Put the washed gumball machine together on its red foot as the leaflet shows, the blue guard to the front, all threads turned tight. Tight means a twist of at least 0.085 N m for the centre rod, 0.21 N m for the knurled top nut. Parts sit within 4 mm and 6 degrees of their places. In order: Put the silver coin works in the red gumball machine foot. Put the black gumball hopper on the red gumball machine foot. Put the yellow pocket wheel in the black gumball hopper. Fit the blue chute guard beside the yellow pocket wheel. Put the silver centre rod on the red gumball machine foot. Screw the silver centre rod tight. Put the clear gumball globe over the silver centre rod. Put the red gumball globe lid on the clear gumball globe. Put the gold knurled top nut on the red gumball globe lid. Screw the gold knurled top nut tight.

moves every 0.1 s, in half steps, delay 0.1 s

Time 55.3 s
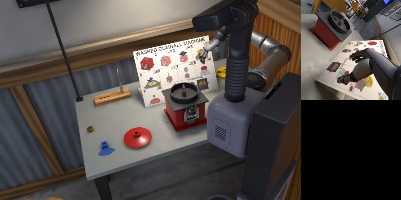C538 R556696566500600500403500475068t512499605i517579605m504580606r490580602e621669518

hold
hold
Rt500498500i501503500m500502500r500493500
Rt500494500i502507500m501505500r500472493
Rt500492499m501508500r501456474
Rt500493499i502506499m501508500r502462459
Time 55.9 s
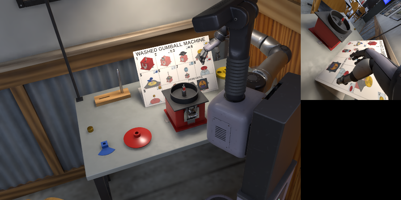C538 R556696566500600500403500475076t512495605i519585605m504583606r489563599e622669518

Ri501503499r502481463
Rr501495477
hold
Rr500499496
R499496498r500500498e499494498
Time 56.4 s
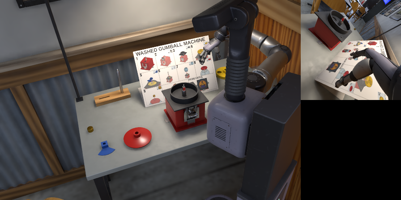C538 R556696566500600500403500475081t512490603i520588605m505589606r492534557e621669518

R499484498e500480500
R499468498e500464500
R499450498e500448500
R499436498e500440500
R499426498e498438501
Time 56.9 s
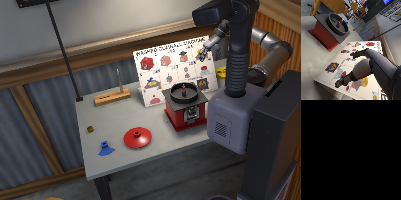C538 R556690566500600500403500475081t512490603i520588605m505589606r492534556e622664518

R499428498e498440501
R499434498e498442501
R499442498e500442500
R499444498e500442500
R499444498e500442500
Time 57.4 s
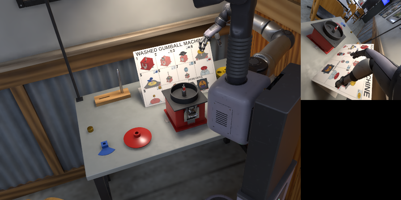C538 R556676566500600500403500475081t512490603i520588605m505589606r492534556e621652518

R499450498e502444499
R499464498e502454499
hold
hold
hold
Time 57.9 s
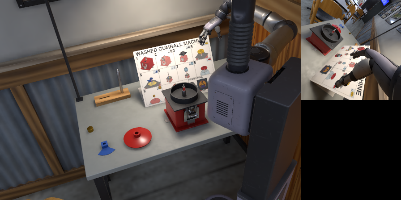C538 R556668566500600500403500475081t512490603i520588605m505589606r492534556e622641518

hold
hold
R519512498t500509501i500495501m501495500
R542530502i500495501
R569554507
R584566510i500500499m500496500
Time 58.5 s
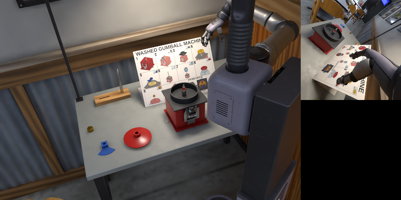C538 R560671566500600500403500475073t513498604i520581607m506585606r492534556e623641516

R595580517i500502499m500496500
R597586523500502500500i500503498m500496499
R593592534500514500500i501504498m500497500
R583592541502530499500i501504498
R567586549500542497500t500504500i501506498m500499500
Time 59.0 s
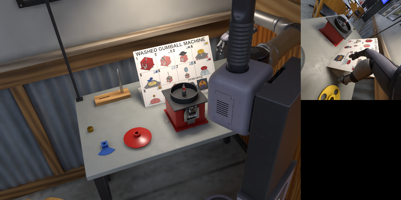C538 R579689571499600500402499479068t512499604i519579607m506580605r492534556e628642511

R549576553500548497500t500511501i500503499m500496500r500500498
R530568558502548499500t500499500i500503498m499500500r501500500
R515562562502550499500t500497500i500503498m500501500r500500501
R502558564502550499500i500503498r500500501
R496554566500550500500i500503498
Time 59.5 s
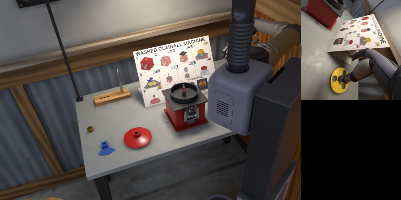C538 R588705583500600500401500513066t512501605i520579607m505579605r492534556e627643512

R492556567500548500500i500503498
R489558567500548500500i501505498
R490562561502544499500t500508501i500504499m500496500r500500499
R492562555502538499500t501517501i501500500m500492500r500500497
R495560539502530499500t501524499i500495501m500488499
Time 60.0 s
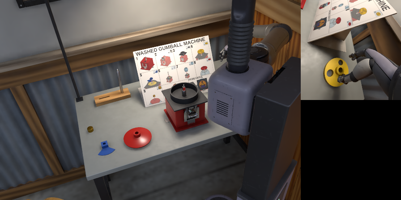C538 R586718597500600499411500546064t512503605i520580607m505578605r492534555e618645520

R495554527502522499500t500493499i500504498m500503500r500500501
R497536512502514499500i500505498
R498518504
Rt500492499i500504498
Ri500504498
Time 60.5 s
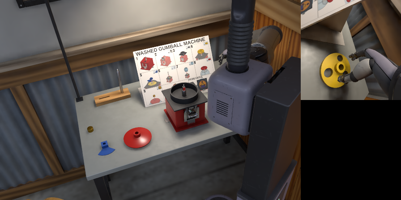C538 R586727602500600500418501557066t512500605i519579607m505579605r492534555e611649525

Ri500504498
Rt500504500i501507498m500498500
Rt500512501i500503500m500495500r500500498
Rt501519500i500498500m500491499
R498496497t500496500i501501499m500502500r500500501
Rr500500501
Ri500500498
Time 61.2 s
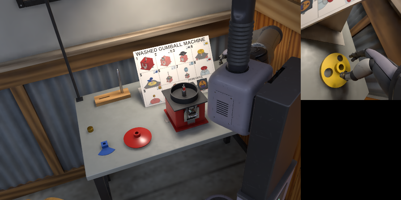C538 R586727602500600500418500557052t513512605i519579607m505573605r492534554e611649525

R499496498i500499499
hold
hold
hold
R497514500501500502500t500504500i500494500m500495500
R496532501
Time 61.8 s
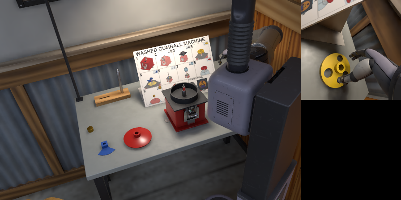C538 R586726602500600500418500557068t513499605i520580605m505579605r492534555e611649525

R496544501t500504500m500495500
R496544501t500504500i500495500m500495500
R496536498t500504500i500495500m500495500
R498528497t500504500i500495500m500495500
R500516497t500504500i500495500m500495500
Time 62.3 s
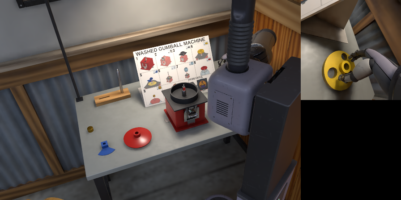C538 R585735602500600500418500557053t513505605i520570605m505571605r492534555e606653527

Rt500504500i500495500m500495500
R499500498t500504500i500495500m500495500
Rt500504500i500495500m500495500
Rt500504500i500495500m500495500
Rt500504500i500495500m500495500
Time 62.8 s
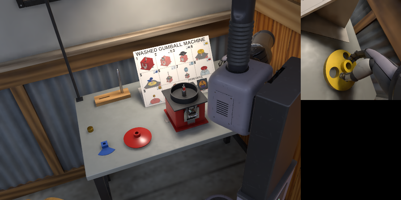C538 R585737602500600500418500557041t513511605i520563605m505564605r492534555e605655528

Rt500504500i500495500m500495500
Rt500505500i500495500m500495500
Rt500505500i500495500m500495500
Rt500501500i500495500m500499500
Rt500507499i500498499m500497499
Rt501514497i499495498m500494497r500500498
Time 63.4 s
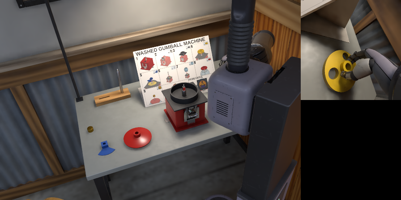C538 R585737602500600500418500557031t513515605i520557606m505558606r492534555e605655528

Rt502521495i499493497m500491496
Ri499492498r500500497
Ri499490498m499491497
Rr500500498
Rr500500498
Ri498490497r500500498
hold
Rr500500498
